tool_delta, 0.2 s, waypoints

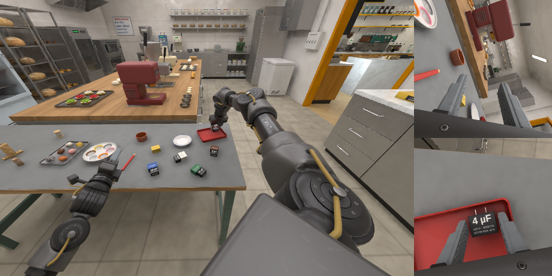R 59 511 823, -14 92 36, 94 0 35, 44. L -383 413 440, -12 0 99, 50 -86 6, 46. Camera 1392, 0 59 81, 100 0 0

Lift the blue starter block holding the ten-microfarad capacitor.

R508488465 L500500500
